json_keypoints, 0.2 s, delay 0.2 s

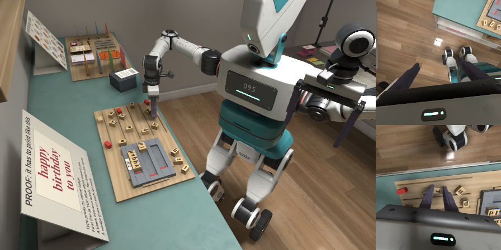R 259 -402 45, 0 0 -100, 65 76 0, 29. L 280 265 335, 0 0 -100, 0 -100 0, 128. Base. Camera 928 330 779, -61 -48 -63, -64 76 5
{"right": {"points": [258.6, -402.3, 165.5, 243.1, -420.8, 45.4, 274.9, -383.8, 45.6]}, "left": {"points": [280.2, 264.7, 455.0, 280.5, 190.6, 335.1, 280.5, 338.6, 335.0]}, "base": [0.0, 0.0, 0.000]}

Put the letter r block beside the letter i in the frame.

{"right": {"points": [295.5, -373.0, 206.3, 287.6, -379.0, 86.3, 304.5, -367.0, 86.4]}, "left": {"points": [280.2, 264.8, 455.0, 280.4, 190.7, 335.1, 280.4, 338.7, 335.0]}, "base": [-0.2, 0.0, 0.000]}
